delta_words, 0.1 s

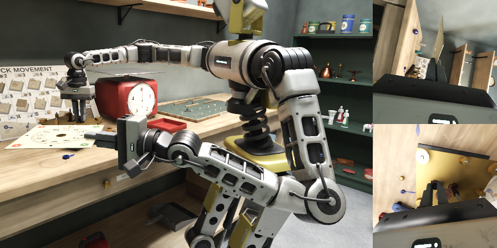R -389 271 996, 0 100 0, -100 0 3, 12. L -200 199 568, -97 0 23, 0 -100 0, 1. Base. Camera 370, 1 27 96, 100 -3 0

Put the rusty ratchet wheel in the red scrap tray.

R up 22 near 1 tipaway 0 close 12 L up 1 tipaway 0 close 1
